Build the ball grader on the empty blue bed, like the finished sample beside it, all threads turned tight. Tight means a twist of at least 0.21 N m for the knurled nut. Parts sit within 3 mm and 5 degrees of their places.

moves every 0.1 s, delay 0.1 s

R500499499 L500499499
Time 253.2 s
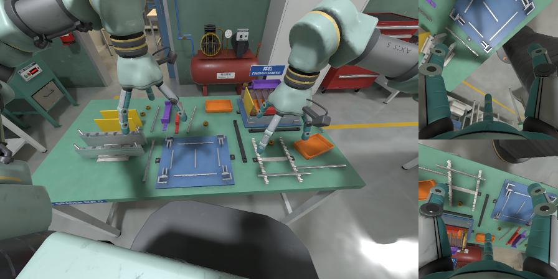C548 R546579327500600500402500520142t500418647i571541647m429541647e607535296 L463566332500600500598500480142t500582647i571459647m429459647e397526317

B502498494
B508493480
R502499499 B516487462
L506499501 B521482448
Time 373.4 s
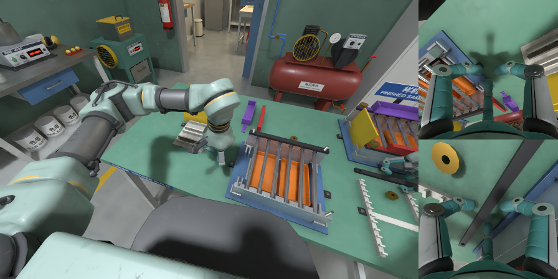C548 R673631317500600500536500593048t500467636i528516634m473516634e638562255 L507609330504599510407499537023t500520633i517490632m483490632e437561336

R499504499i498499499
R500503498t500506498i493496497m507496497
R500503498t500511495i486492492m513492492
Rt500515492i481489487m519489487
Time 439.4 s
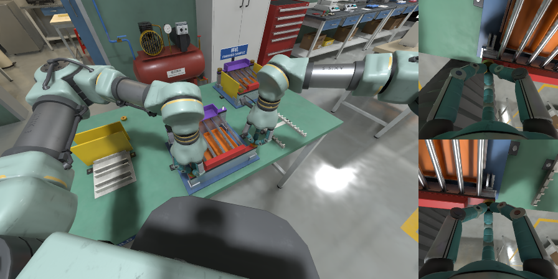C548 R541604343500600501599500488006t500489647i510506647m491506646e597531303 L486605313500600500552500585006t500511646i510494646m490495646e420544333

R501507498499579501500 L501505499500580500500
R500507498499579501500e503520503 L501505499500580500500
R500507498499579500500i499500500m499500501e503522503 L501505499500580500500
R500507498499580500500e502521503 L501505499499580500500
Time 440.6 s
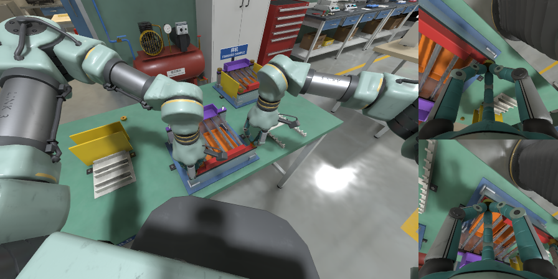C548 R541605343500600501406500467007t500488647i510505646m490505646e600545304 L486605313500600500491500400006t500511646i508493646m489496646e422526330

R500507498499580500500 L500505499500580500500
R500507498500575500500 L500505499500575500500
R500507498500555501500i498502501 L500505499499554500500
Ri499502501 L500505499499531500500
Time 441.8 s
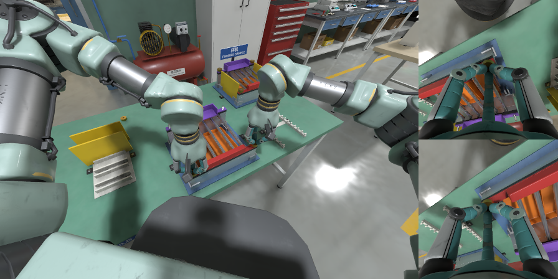C548 R541604342500600499410501544007t500488647i509507647m489506647e599549304 L486604313500600500423500436006t500512646i509494646m490495646e423521329

R500492498500428500500i501501500 L500493499500428500500e496506501
R500499497500424500500t500501500i501499500m501499500 L499501498500424500500i502499500e496513504
R500503497500422500500t500501499i500498499m501499499 L500503498500423500500i501499500
R500501499500422500500 L500501499500422500500t500498499i498501499m502501499
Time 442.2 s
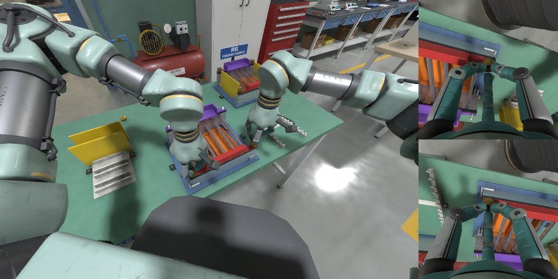C548 R541603342501600500404500473008t500488647i510507647m489507647e599544303 L486603312500600500484500401011t500514647i512494647m488493647e422523329

R500500499500422500500 L500500499500422500500
R500499499500422500500 L500500499500422500500i499500499
R500499499500422500500 L500499498500422500500
R500499499500422500500 L500499499501422500500
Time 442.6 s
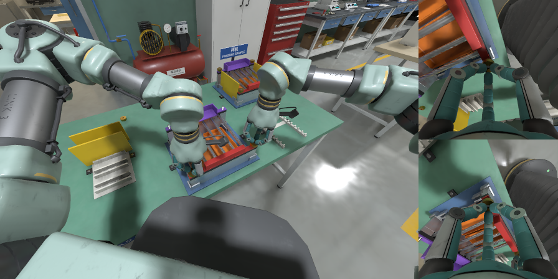C548 R541603342500600500471500404007t500489646i509506646m490506646e599538302 L486603312500600499575500434008t500512646i510494646m490494646e420530330

R500499499500422500500 L500499499501422500500
R500499499500422500500 L500499499500422500500e499514502
R500498499500422500500 L500499499500422500500
R500498499499422500500 L500499499500421500500
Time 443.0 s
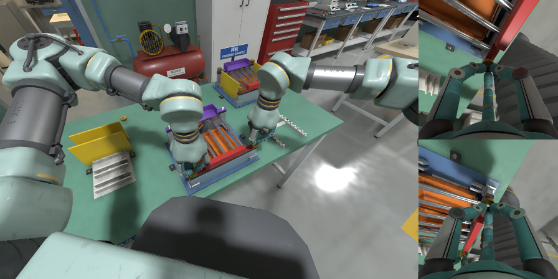C548 R541603342500600500547500412007t500489646i509506646m490506646e598535302 L486603312500600500600500506008t500512646i511494645m490494646e420534331

R501498499500422500500 L500499499500422500500
R500499499500422500500 L500499498500422500500
R501499498500422500500 L500499499500422500500
R500499499500422500500 L500499499500422500500
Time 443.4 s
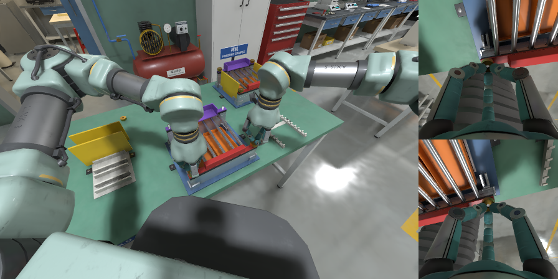C548 R541603342500600500600500492007t500489646i509506646m490506646e597530301 L486603312500600500549500587008t500512646i511494645m490494646e419540332

R500499499499422500500 L500499499500422500500
R500499499499422500500 L500499498500422500500
R500499499500422500500 L500499498500422500500
R500500499500422501500 L501501499500422500500
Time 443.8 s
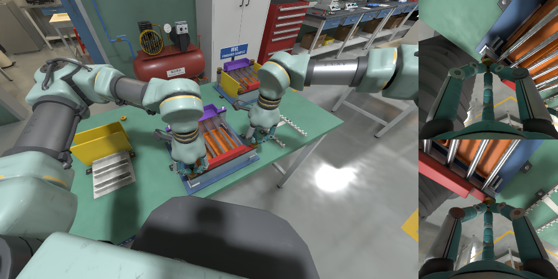C548 R541603342500600500568500573007t500489646i509506646m490506646e596527301 L486603312500600500462500593008t500512646i511494645m490494646e420547333

R500503498500422500500 L501503499499422500500
R500505499500449500500 L500506499499448500500
R500508499500496500500 L500508499500496500500
R500507499500540500500 L500507499500540500500
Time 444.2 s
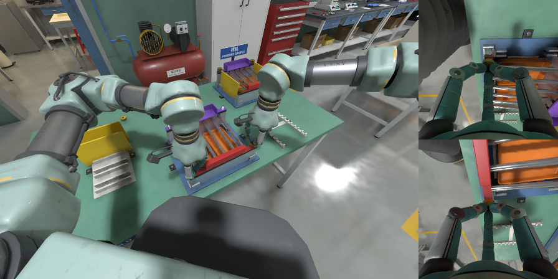C548 R541604342500600500512500599007t500489646i509506646m490506646e596526301 L486604312500600500414501551008t500512646i511494645m490494646e420553333

R500506499500566500500 L500505499500567500500
R500506499500576500500i501500501 L500505499500576501500
R501506499500579500500 L500505499500579501500
R501506499500579500500t500499501m499499501 L500505499500579500500
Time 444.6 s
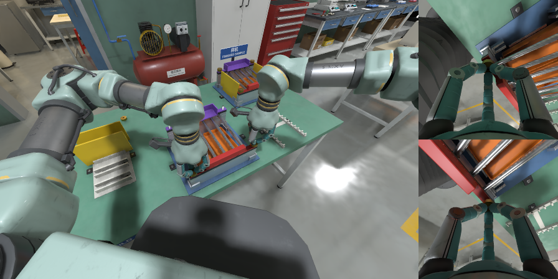C548 R541605343500600500579500561006t500489646i510506646m491506646e596529302 L487605313500600500477500597008t500511645i511493645m490494645e420547334

R501506499500579500500 L500505499499580500500
R501506499499580500500m499499501e505518502 L500505500499580500500
R501506499499580500500 L500505500500580500500
R501506499499580500500t500499501i501501501 L500505500500579500500
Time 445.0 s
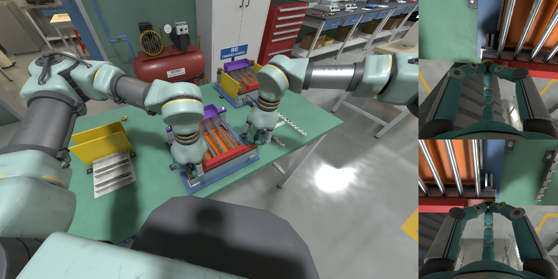C548 R541605343500600500597500477006t500489646i510505646m491506646e598533303 L487605313500600500562500579008t500511645i511493645m490494645e420541333

R501506498500579500500 L500505499500579500500
R501506498500579500500m498498501 L500505500500580500500
R501506498500580500500 L500505500500580500500
R501506498499580500500 L501505500500580500500
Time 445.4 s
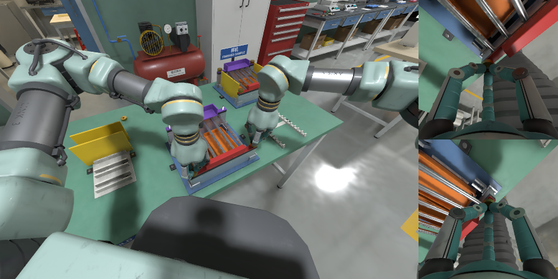C548 R541605343500600501543501410006t500489647i510505646m491506646e599537303 L486605313500600500600500501008t500511645i510492645m490494645e420535332

R501507498499580500500i501502501m497499501 L501505500500580500500e504484498
R501507498499580500500 L501505500500580500500e506482497
R501507498499579500500 L501505500500580500500
R501506498499579500500i501503501 L501505499500579500500
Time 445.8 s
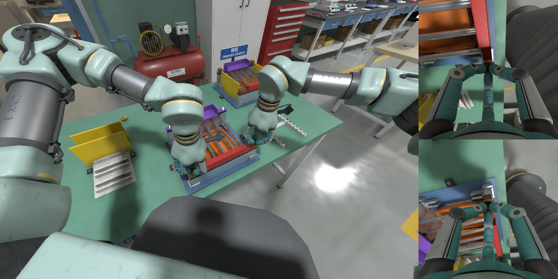C548 R541605343500600501466501406006t500488647i510505646m491506646e599540303 L487605313500600500572500430007t500510645i510492645m489494645e421530331

R501506498499579500500m496499501 L501505499500579500500
R501506498499580501500 L501505499500580499500
R501506498499580501500i501503501 L501505499499580500500
R500506498499580501500 L501505499499580500500
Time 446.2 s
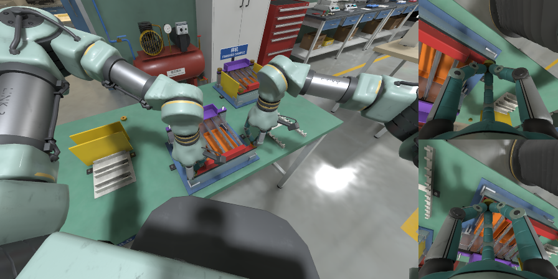C548 R541605343500600501406500467006t500489647i510505646m490505646e600545304 L486605313500600500491500400007t500510645i510493645m489495645e423524330

R500506498499580500500 L501505499500580500500
R500506498499566500500i501503501m497500501 L500505499500566500500
R500506498499542500500 L500505499500543499500
hold
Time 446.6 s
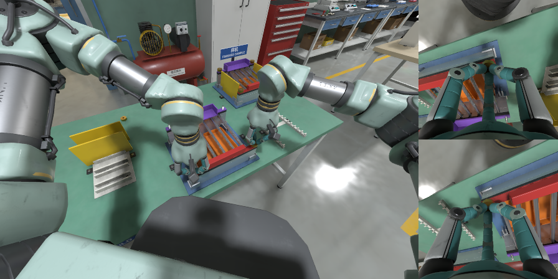C548 R541605343501600500412500547006t500489646i509506646m490505646e599550304 L486605313500600501421500439007t500511645i510494645m489495645e424520329

hold
R500506498500503500500i502503501
hold
Rm498501501
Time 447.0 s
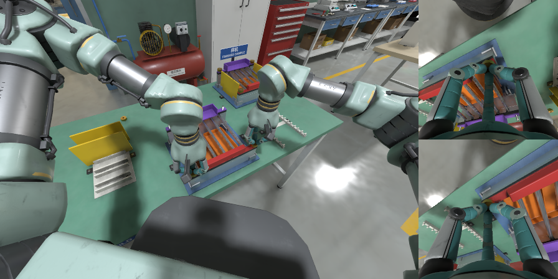C548 R541605343501600501417500556006t500489646i509506646m490505646e599552304 L486605313500600500415500448007t500511645i510494645m489496645e424519328

Ri502502502
R500504498499497501500t500498501 L500503499499497500500i501500501
R500495498499476500500 L500494499499476500500t500503501m500498501
R500487498499452500500i503501502 L500486499499452500500t500504501i503499501m498497501
R500489499499433500500 L500489499500433500500t500505501i504498501m497497501e495503500
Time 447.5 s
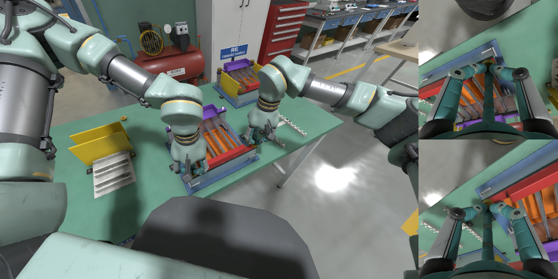C548 R541604342500600500410500544008t500488647i509508647m488505647e599549303 L486605313500600500423500437008t500512646i511494646m489494646e423519328

R499495498500425500500t500501500i501499500m501500500 L500497498500425500500t500503501m497498501e498508502
R499502498500423500500i499499499m502500500 L500503497500423500500
R500503498500422500500m502500499 L500503498500422500500t500496500i497502500m503502500
R500500499500422500500i499499499 L500500499500422500500t500499500i499501500m501501500
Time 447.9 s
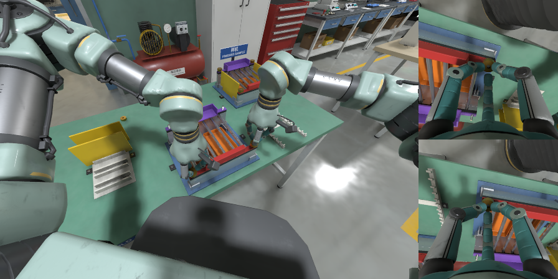C548 R541603342500600500407500462008t500488647i511507648m489506647e599543303 L486603312500600500495500400016t500516647i514492646m486492647e422522329

R500499499500422500500 L500500500500422500500t500499499i498501499m502501499
R500499499500422500500 L500499499500422500500t500499500i499500500
R500499499500422500500 L500499499500422500500m501501500
R500499499500422500500 L500499499500422500500
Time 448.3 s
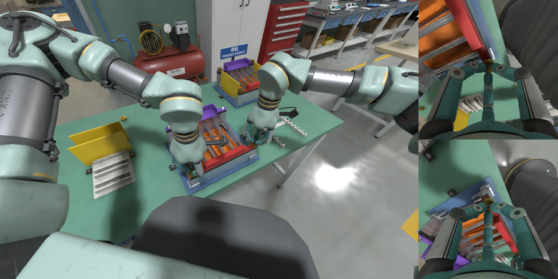C548 R541603342501600500461500408007t500489647i510506647m490506646e599539302 L486604312500600500567499426011t500514646i512493646m489494646e421526329

R500498499500422500500 L500499499500422500500t500498500i498501500m501501500
R500499499500422500500 L500500499500422501500t500499500i499501500m501500500
R500499499500422500500 L500499499500422501500t500499500i499501500e501513503
R500499499499422500500 L500499499500422501500m501500500
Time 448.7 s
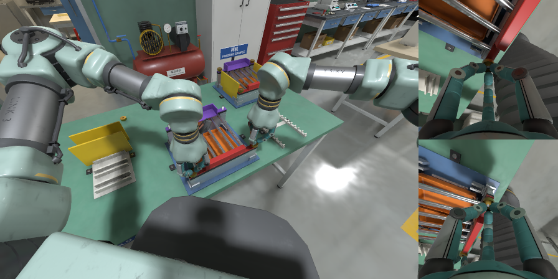C548 R541603342500600500557500418007t500489647i510506647m490506646e598534302 L486604312500600500599500517008t500512646i511494646m489494646e420533331

R501499499499422500500 L500499498500422500500m499500500
R500498499500422500500 L500499498500422500500m500500501
R500499499500422500500 L500499499500422500500
R500499499500422500500 L500499499500422500500m501500500
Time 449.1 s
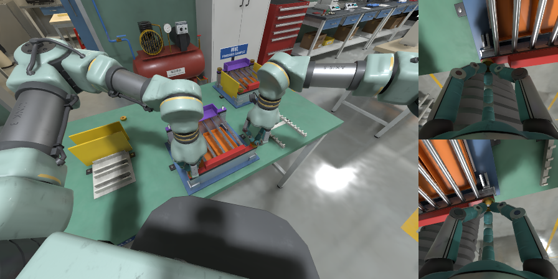C548 R541603342500600500598500481007t500489647i510506647m490506646e597531302 L486604312500600500558500581008t500512646i510494646m489494646e420536332

R500499498500422500500 L500499499500422500500
R500499499500422500500 L500499499500422500500
R500499499500422500500 L501500499500422501500
R500501499499422500500 L501502499500422501500
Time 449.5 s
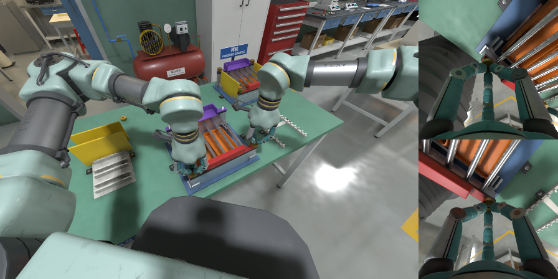C548 R541603342500600500568500573007t500489647i510506647m490506646e596527301 L486603312501600500462500593007t500512646i510494646m490494646e419545333

R500504499499430500500 L501504498500430500500
R500507499500471500500 L500506498500471500500
R500509499500519500500 L500507499500519500500
R501507498500556500500 L500506499500556500500
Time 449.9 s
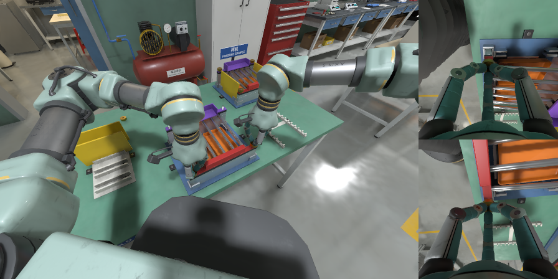C548 R541605342500600500513500599007t500489647i510506647m490506646e596527302 L487605312500600500415500553007t500511646i510494646m490494646e420550333

R501507499500573500500t500499500e504517503 L500506499500573500500
R501507499500578500500t500499500 L500506500500578500500
R501507499500579500500i499499500 L500506500500579500500
R501507499499580500500 L500506500500579500500i499501500m501500500
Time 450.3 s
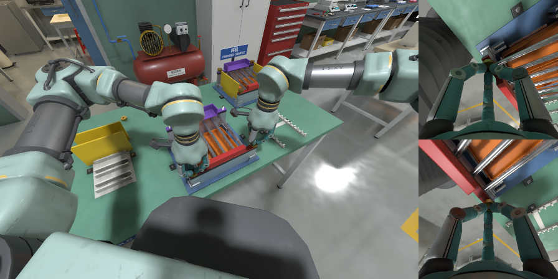C548 R541605343500600501579500561007t500489646i511506646m490505646e597531303 L487605313500600500477500597007t500511646i510494646m490494646e420543333

R501507499499580500500t500498501 L500506500500580500500i499501500e502480497
R501507498499580500500m500500501 L500506500500580500500
R501507498499579500500 L501506500500580500500
R501507498499579500500m500501501 L501506500500579500500
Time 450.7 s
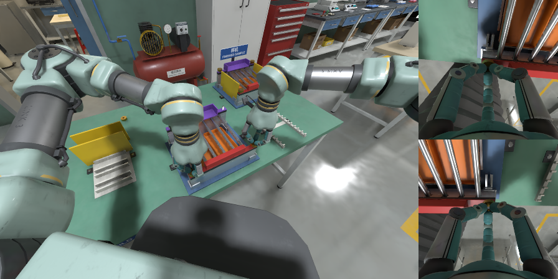C548 R541605343500600501597500477006t500489646i511505646m491505646e598534303 L486605313500600500562500579007t500511646i510493646m490494646e420536332

R501507498499580500500i498500501m499501501 L501506500500580500500
R501507498499580500500i498501501 L501506500500580500500
R501507498499580500500t500498501i497501501 L501506500500580500500
R500507498500579500500 L501506500500580500500
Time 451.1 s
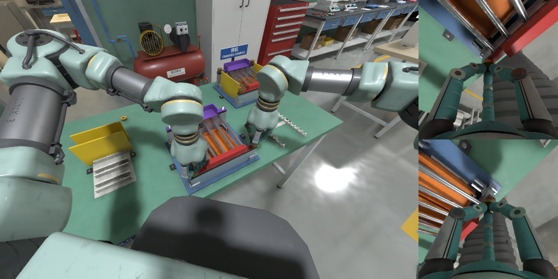C548 R541605343500600500543500410006t500489646i511504646m491505646e599538303 L486605313500600500600500501007t500510646i510493646m490494646e421530331

R500507498500579500500m498502501 L501506500500580500500
R500507498500579500500i498502500 L501506499500580500500
R500507498499580501500i498503500 L501506499500580500500e506486498
R500507498499580501500 L501506499499580500500
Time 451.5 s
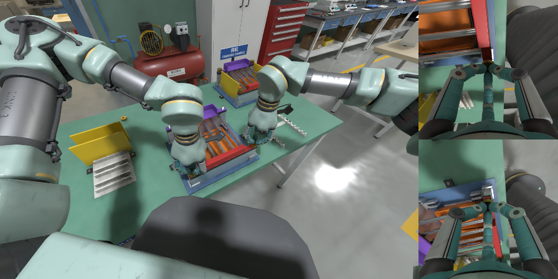C548 R541605343501600501467501406006t500488647i510504646m490505646e599541304 L486605313500600500572500430006t500510646i509493646m490494646e422526331

R500507498500580501500 L501506500499579500500
R500507498500580500500i498503501m498503502e501526501 L501506500499579500500
R500507498499579500500i499503501 L501506499500579499500
R500507498499579501500i500503501 L500506499500580499500
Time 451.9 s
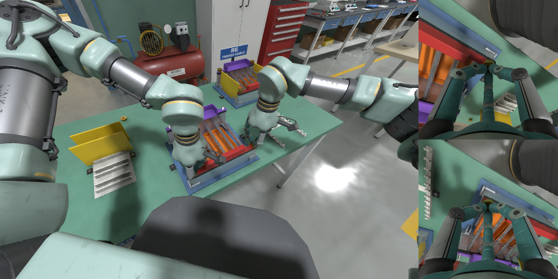C548 R541605343500600501402501478005t500488646i508505646m491505646e600549304 L487605313500600500480500402006t500510646i508494646m489495646e424520329

R500507498499575501500t500499501 L500506499500576500500
R500507498499555500500i501503501 L501506499500555500500
R500507498499531500500i502503501 L501506499499531500500
hold
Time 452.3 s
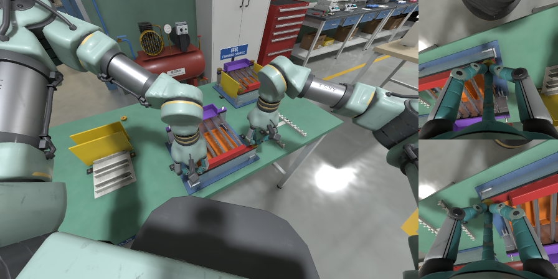C548 R541605343500600500414500551005t500489646i508506646m491505646e599553304 L486605313500600501418500442006t500511646i509495646m489495646e425517328

Rm497503502
Ri503502502
hold
R500501498499488500500t500498502 L500500499500488500500
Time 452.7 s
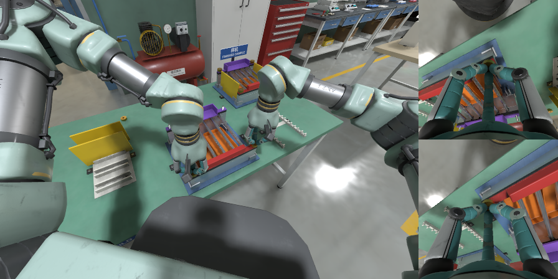C548 R541605343500600500417500555005t500489646i508506646m491506646e599553304 L487605313500600500415500447006t500511646i509495646m489495646e425517328

R500490498499464500500 L500490499500464500500
R499487499499442500500i504501502 L500487499500442500500e494498498
R499492499500428501500i503500501 L500492498500429499500i501499501m500500501e495504500
R499499498500424500500t500501499i500498499m501499499 L500500497500424500500e497510504
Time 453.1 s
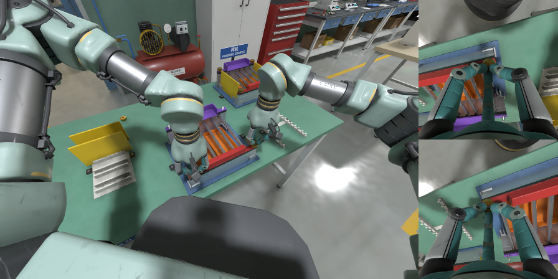C548 R541603342500600499401501517011t500487648i511508648m488508648e599547303 L486603313500600500444500417006t500511646i509495646m491494646e423517326

R500503497500434500500m502498499 L500503498500434500500m499500500
R501501499500458500500 L500502499500457500500
R501500499500480500500
hold
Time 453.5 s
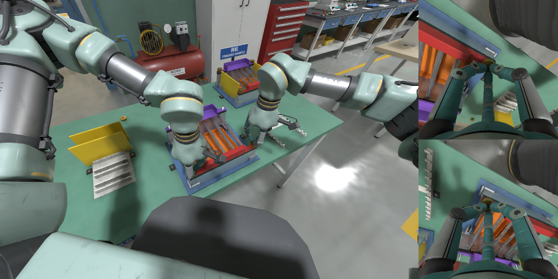C548 R541604342500600500413500451008t500488647i511506647m490506647e599544303 L487604312500600500508500400007t500512646i510494647m490494646e423520328

Rm500499499
Ri499500500
R500499499500500500500 L500499499500500500500
R500499499500492500500 L500499499500492500500
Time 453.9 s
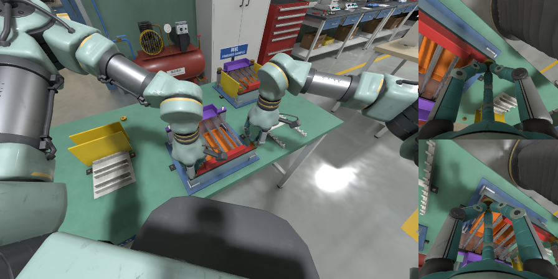C548 R541604342500600500414500449007t500488647i510506647m490505646e599544303 L486604312500600500510500401007t500512646i510494647m490494646e423520328

R500499499500480500500 L500499499500480500500
R500499499500461500500 L500499499500461500500
R500499499500443500500 L499500499500443500500
R500499499500431500500 L499500499500431500500
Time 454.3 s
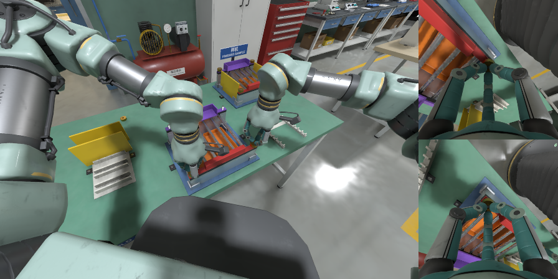C548 R541604342500600500438500422007t500488647i510506647m490505646e599542303 L486604312500600500545500411007t500512646i510494647m490494646e422522328

R500499499500425500500 L500499498500425500500
R500499499500423500500 L500499498500423500500
R500498499500422501500 L500499499500422500500
R500499499500422500500 L500499499500422500500e498513503
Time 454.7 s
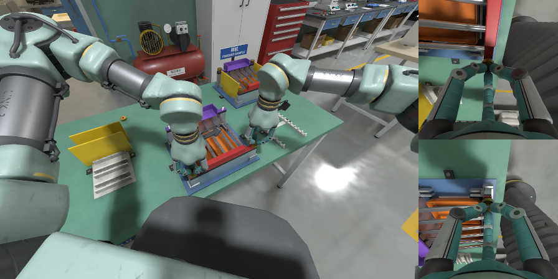C548 R541604342500600500520500402007t500488647i510506647m490505646e599537302 L486604312500600500597499477007t500512646i510494647m490494646e421527330

R500499499500422500500 L500499499500422501500
R500499499500422500500 L500499499500422501500
R500499499500422500500 L500499499500422500500
R500499499500422500500 L500499499501421500500
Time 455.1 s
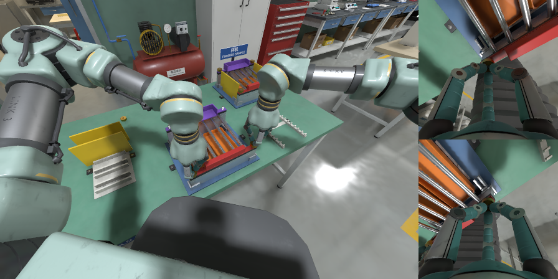C548 R541604342500600500589500454007t500488647i510506647m490505646e598533302 L486604312500600500579500561007t500512646i510494647m490494646e420532331

R500498499500422500500 L500499499500422500500
R500498499500422500500 L500499498500422500500
R500499498500422500500 L500499498500422500500
R500499499500422500500 L500499499500422500500e500517502
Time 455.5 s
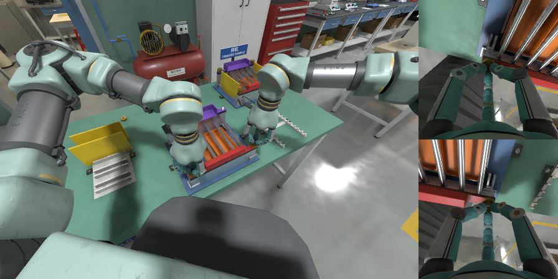C548 R541604342500600500592500540007t500488647i510506647m490505646e597530301 L486604312500600500502500600007t500512646i510494647m490494646e420538332

R500499498500422500500 L500499499500422500500
R500500499500422500500 L500501499500422500500
R500502499500423500500 L501503499500423500500
R500506499500457500500 L500506499500457500500
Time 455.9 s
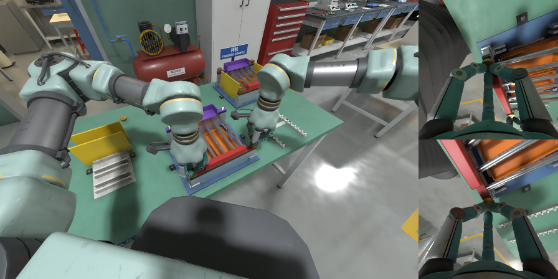C548 R541604342500600500526500596007t500488647i510506647m490505646e596527301 L486604312500600500423500564007t500512646i510494647m490494646e420544333

R500509499500505500500 L500507499500505500500
R500508498500548500500 L500506499500548500500
R500508499500569500500 L500506499500570500500
R501507499499577500500t500499500 L500506500500577501500
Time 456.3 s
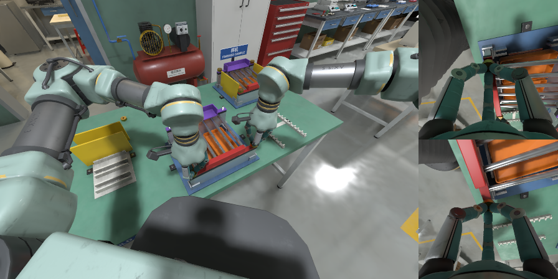C548 R541605343500600501549499587006t500490646i509506646m490505646e596529303 L486605313500600501441500581007t500511646i509494646m489495646e420544333

R501507499499579500500i501499500 L501506500500579501500t500500501i501500501m501499501e501481499
R501507499499580500500 L501506500500579501500e504480498
R501507499499580500500t500498501m500501501 L501506499499580500500
R501507499500580500500e504519502 L500506499499580500500i501501501
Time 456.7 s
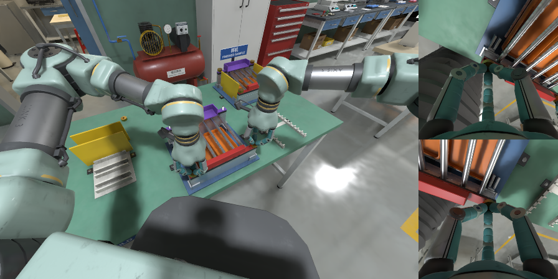C548 R541605343500600500599500517006t500490646i510506646m491505646e597532303 L487605313500600501526499597006t500511646i510494646m490494646e420536333

R501507499500579500500 L500506499499580500500
R501507499500579500500i500500501 L500506499500580500500
R501507499499580500500 L500506499500580500500
R501507498499580501500m498501501 L500506499500580500500t500502501
